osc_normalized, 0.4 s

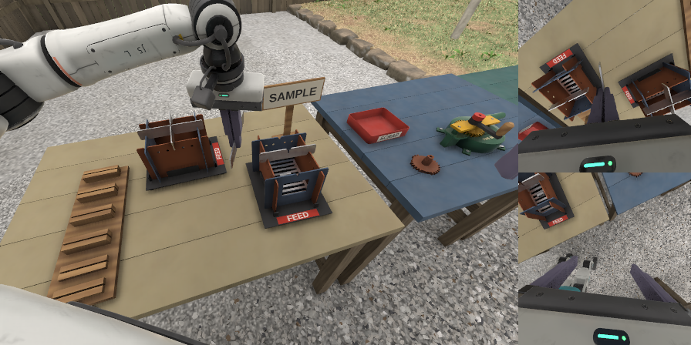R 394 -286 1170, 0 0 -100, 0 -100 0, 128. L 520 178 1020, 19 4 -98, -17 99 0, 2. Head 15 48. Camera 146 20 1354, 65 17 -74, 26 -97 0

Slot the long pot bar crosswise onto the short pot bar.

[0.000, 0.000, 0.000, 0.000, 0.000, 0.000, -1.00, 0.208, -0.544, 0.002, 0.001, 0.004, 0.359, 1.00, 0.000, 0.000]
